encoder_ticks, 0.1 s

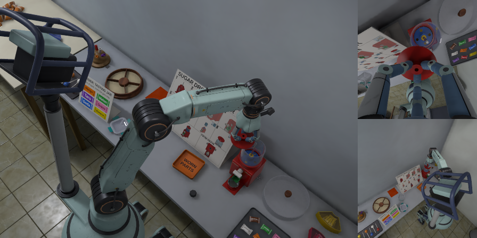R joints 28 15 73 6 83 116, 453 -220 295, 1 1 -100, -81 -59 -1, 20, tips 0 -19 146, 15 8 146, -15 9 147. Torso joints 180. Base. Camera -220 -511 1324, 44 41 -80, 69 -72 1
2365,2214,2876,2112,2989,3368,20,0,-19,146,15,8,146,-15,9,147,180,0,0,2048

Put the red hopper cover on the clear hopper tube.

2364,2214,2876,2111,2987,3368,5,0,-9,142,3,1,140,-3,1,140,180,0,0,2048
